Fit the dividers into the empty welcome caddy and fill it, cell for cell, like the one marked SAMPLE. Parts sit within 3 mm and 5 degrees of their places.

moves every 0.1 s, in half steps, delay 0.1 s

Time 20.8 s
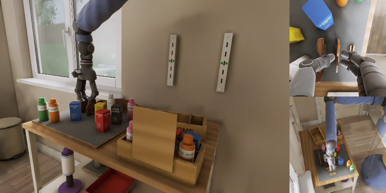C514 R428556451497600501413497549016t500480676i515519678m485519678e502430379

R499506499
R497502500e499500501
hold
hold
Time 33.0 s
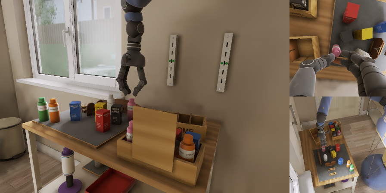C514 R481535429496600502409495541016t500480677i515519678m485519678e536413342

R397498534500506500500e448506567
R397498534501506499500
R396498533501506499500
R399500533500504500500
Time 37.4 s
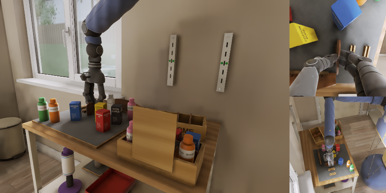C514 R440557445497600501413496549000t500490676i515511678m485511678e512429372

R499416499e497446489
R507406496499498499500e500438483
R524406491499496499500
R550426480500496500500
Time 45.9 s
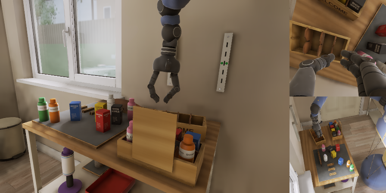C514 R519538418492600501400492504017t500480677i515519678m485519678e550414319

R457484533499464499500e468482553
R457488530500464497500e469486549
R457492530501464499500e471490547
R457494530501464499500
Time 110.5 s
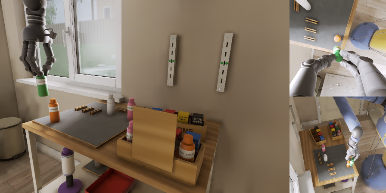C514 R398512416499600497469497405010t500483677i515515678m485517679e493391371

R599486499e572494448
R602496499e572502451
R599498499e568500449
R596496499
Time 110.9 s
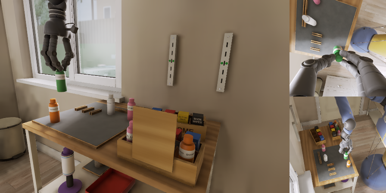C514 R421509416498600496468496405010t500483677i515514678m485517679e509390360

R598498498
R600498498
R602498499499500499500e555506447
R602496499e549502447
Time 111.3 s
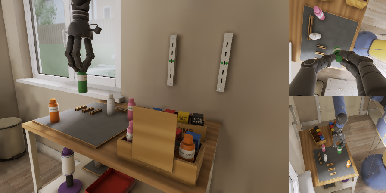C514 R440509416499600496468496405010t500483677i515514678m485517679e519391350

R600498498e546502447
R600498498e544506450
R602496499499500499500e541506450
R602496499e536506454
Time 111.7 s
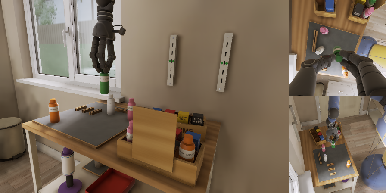C514 R464510415498600495468495405010t500483677i515514678m485517679e529392338

R602496499e535510456
R600496498e531508457
R600498498e526506461
R600496498499500499500e523506467
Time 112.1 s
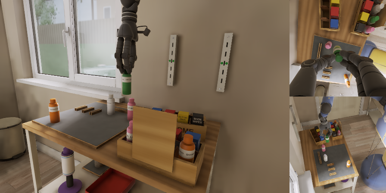C514 R490509415498600495469494405010t500483677i515514678m485517679e538393325

R602496499e520508469
R602498499e518508472
R602496499
R600494498
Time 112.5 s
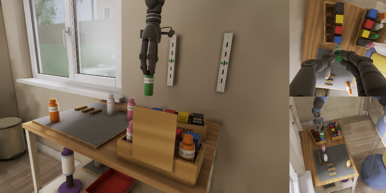C514 R513510415497600494468493405010t500483677i515514678m485517679e543394318

R600496498
R602496499e507506490
R596502499499500499500
R576520499
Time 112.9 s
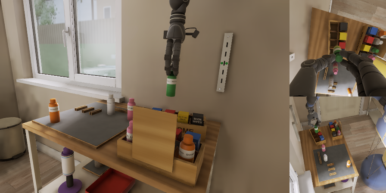C514 R536510414497600494468493405010t500483677i515514678m485517679e545395315

R557540498
R530540499
R507534499
R496520498
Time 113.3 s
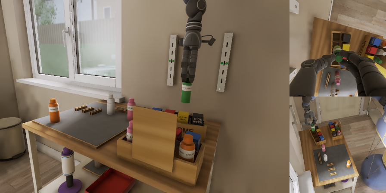C514 R547518414497600493468492405010t500483677i515514678m485517679e547401315

R494510500
R496506498
R496504498
R497502500
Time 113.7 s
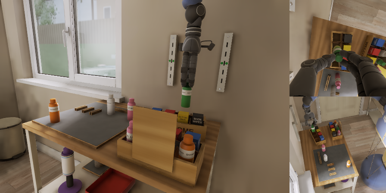C514 R547521414498600493468493405010t500483677i515514678m485517679e547402316

hold
hold
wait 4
R496494498
hold
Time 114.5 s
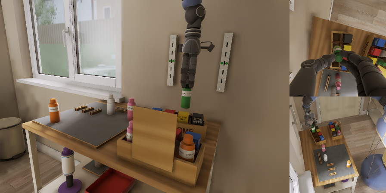C514 R547522414498600493468493405010t500483677i515514678m485517679e547402316

hold
hold
R499516499
R499536501501498501500
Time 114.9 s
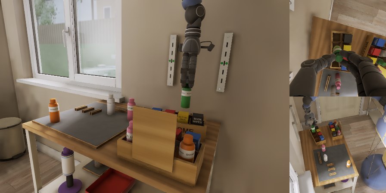C514 R546523414498600493468493405010t500483677i515514678m485517679e548403316

R499552501e505532514
R497560500e505534517
R497560497e507540516
R499552499e505534511
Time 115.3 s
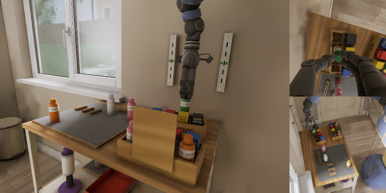C514 R547536415497600493469493405010t500483677i515514678m485517679e549410318

R497538497i500495498e504528510
R496522498
R496512498
R497506500
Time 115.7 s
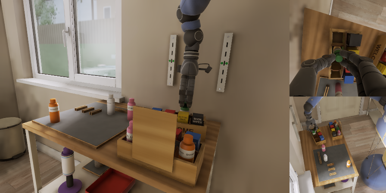C514 R547543414497600494469493405010t500483677i515515678m485517679e550413319

R497502500
R499500499
R499498499
hold
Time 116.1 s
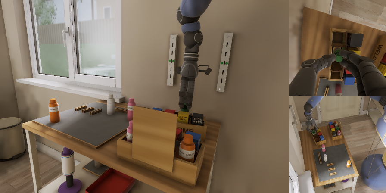C514 R547544415497600494469493405010t500483677i515515678m485517679e550414319

hold
R497498500t500505498i500497499m500495498
Rt500501500i500499500m500499500
Rt500498500i500501500m500501500
Rt500497500i500503500m500503500
Rt500496500i500504500m500504500
Rt500494500i500507500m500506500
Rt500496500m500504500
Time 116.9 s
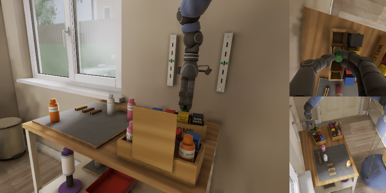C514 R547544415497600494469493405018t500479677i515518678m485521679e550414320

Rm500501500
Rm500500499
Rm500499499
R494484500
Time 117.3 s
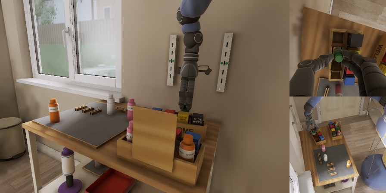C514 R547544415497600494469493405025t500476677i515523678m485523678e550414319

R489464503
R470452509
R440452518
R417464526
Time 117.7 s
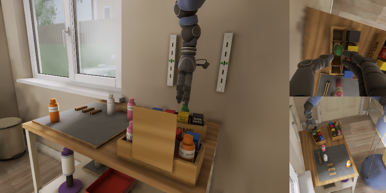C514 R542537416497600494469494405025t500476677i515523678m485523678e549411319

R407478530e475490540
R400488532500500500500e474494545
R400494532501500499500e475502546
R400496532e473504548
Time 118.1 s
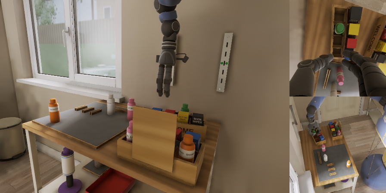C514 R519533424498600495469494405025t500476677i515523678m485523678e543408329

R400496532e471504550
R400498532503500500500e469504549
R400498532
R399498530
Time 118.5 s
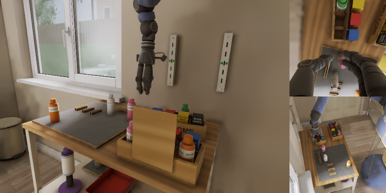C514 R498533431499600496469496405025t500476677i515523678m485523678e535407340

R399496533
R400498535
R402498533501500499500e453504556
R406500529e454506553
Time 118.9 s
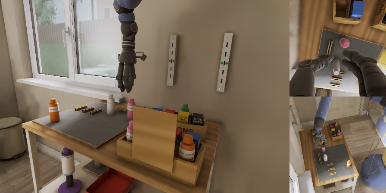C514 R479533438499600496469496405025t500476677i515523678m485523678e528409350

R415500526e458508546
R436506520501500501500e468512536
R456508512
R473510506
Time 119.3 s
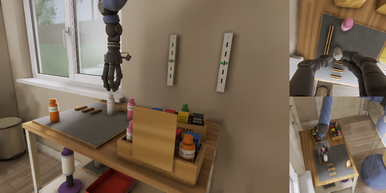C514 R462535444499600497469496405025t500476677i515523678m485523678e518409361

R484512504
R493508501
R497504500
R497502500
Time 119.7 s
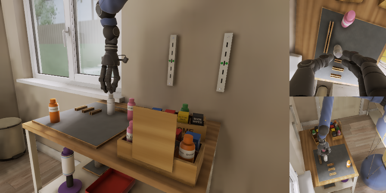C514 R461537445499600497469497405025t500476677i515523678m485523678e517411363

hold
R497500500
hold
hold
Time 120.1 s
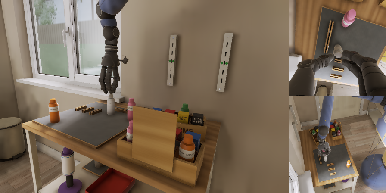C514 R460538445499600497469497405025t500476677i515523678m485523678e517412363

hold
R499510499501502499500t500497500i500503500m500503500
R497522497
R497522497
R499514499
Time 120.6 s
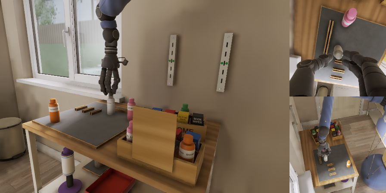C514 R460541445499600497468497405030t500473677i515525678m485525678e517414364

R499508499
R499506499
hold
hold
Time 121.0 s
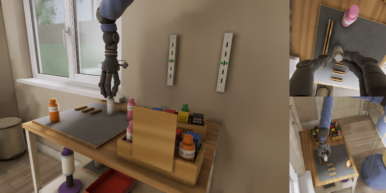C514 R461543444499600497468497405030t500473677i515526678m485526678e517415364

hold
Rt500506500i500495500m500495500
hold
Rt500506500i500495500m500495500
Rt500506500i500495500m500495500
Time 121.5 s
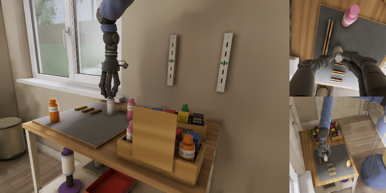C514 R461543445499600497468497405021t500478677i515522678m485522678e517415364

Rt500506500i500495500m500495500
Rt500506500i500495500m500495500
Rt500501499i500495500m500500499
Rt500503498i500498499m500498499
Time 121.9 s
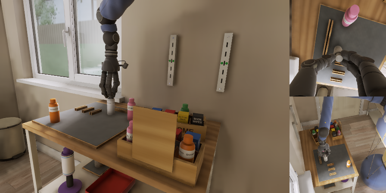C514 R461543445499600497468497405013t500482678i515518678m485519679e517415364

Rt500507497i500496498m500495498
Rt500510497i500496498m500493498
R497484500i500495498
R497462500t500508497
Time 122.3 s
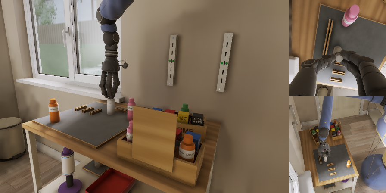C514 R461543444499600497468497405011t500484677i515517678m485518678e517415364

R497434500
R496410498e492448486
R503398497t500508497i500494498m500492498e492438480
R516398493497500500500t500509496i500493497
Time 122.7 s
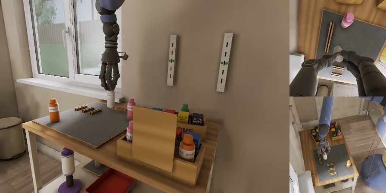C514 R461528444499600498468498405011t500484677i515517678m485519678e517404359

R541414485t500510496i500492497m500491497e511450465
R573444475497500500500e518446452
R593470467e528458445
R597484465497500500500e538482447
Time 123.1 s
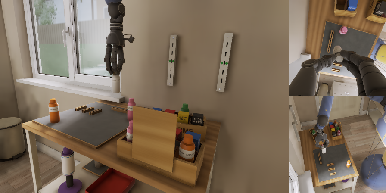C514 R473513440499600496468496405010t500484677i515516678m485518678e521392349

R598492464e542498451
R600496465497500500500e542504451
R597498465e538504453
R597496465497500500500e535506456
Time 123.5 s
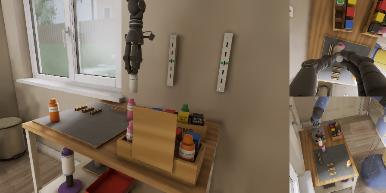C514 R492512433498600495468495405010t500484677i515516678m485518678e528391340

R598496464e534506457
R598496464e532506455
R596498464499500499500e528506460
R590498467e523508467
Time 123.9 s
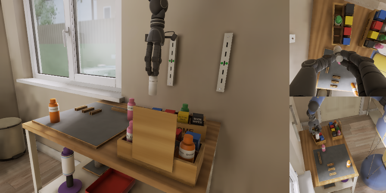C514 R517512424498600494468493405010t500484677i515516678m485518678e538392326

R571502473e519508474
R549506481499500499500e517520486
R527510491e516528496
R511510495
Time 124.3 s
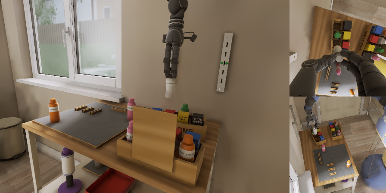C514 R532513419497600493469493405010t500484677i515516678m485518678e542395321

R503506497
R500504497
R499502499
R497500500
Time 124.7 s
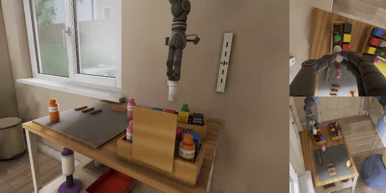C514 R533515419498600493469493405010t500484677i515516678m485518678e542396321

hold
R497498500
hold
hold
hold
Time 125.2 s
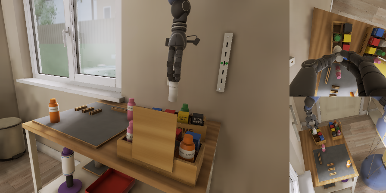C514 R533516419498600493468493405010t500484677i515516678m485518678e542396321

R499512499501500501500
R500532500
R500550500501500501500
R497560500
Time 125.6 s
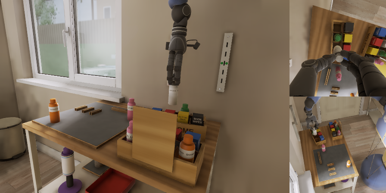C514 R534523419497600494469493405010t500484677i515516678m485518678e544401322

R496566498
R496564498e507538513
R499556499e505534511
R497544500e507532507
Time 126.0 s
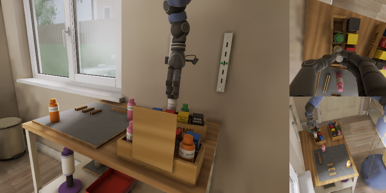C514 R534536419497600494469493405010t500484677i515516678m485518678e545407324

R496530498e508534506
R496518498e510532502
R497512500m500490496e508530500
R499506499e507524499
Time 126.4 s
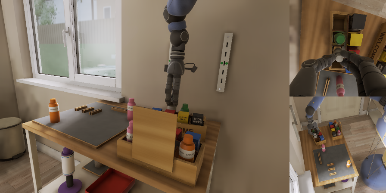C514 R534543419497600494469493405010t500484677i515516678m485518678e547413325

R497504497e506520500
hold
R497498500
hold
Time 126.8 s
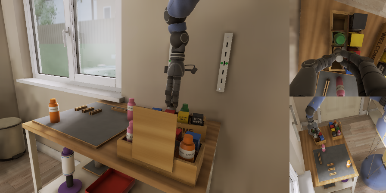C514 R534544419497600494469493405010t500484677i515516678m485518678e548416324

hold
Rt500505498i500497499m500495498
R497498500t500499500i500499500m500499500
Rt500498500i500502500m500501500
Rt500498500i500503500m500503500
Rt500497500i500504500m500504500
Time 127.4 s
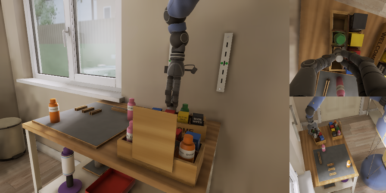C514 R534544419497600494469493405014t500482677i515517678m485519678e548416324

Rt500493500i500506500m500506500
Rt500494500i500505500
Ri500502500m500501500
Rm500498500
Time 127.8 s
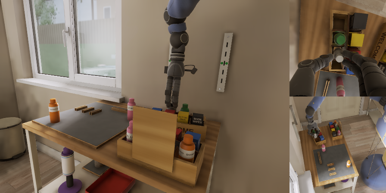C514 R534544419497600494469493405026t500476677i515523678m485525678e548416324

Rm500498500
R497484500
R497460500
R479444498
R449440496
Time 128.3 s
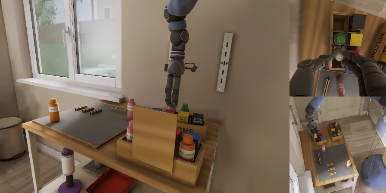C514 R533539419497600494469493405025t500475677i515523678m485523678e548412323

R421450495
R401468495500500500500e485484517
R393488495e485492522
R393496495500500500500e485496525
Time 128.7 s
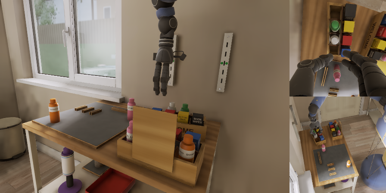C514 R518531418497600495469494405025t500475677i515523678m485523678e546408324

R393496495
R393496492
R391496493500500500500
R391498493e475502540
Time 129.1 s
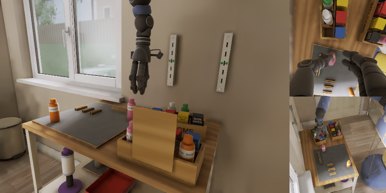C514 R492530417498600495469495405025t500475677i515523678m485523678e540407333

R388498493e471500545
R388498493501500501500e469504546
R390498495e465502547
R391498493e462504550
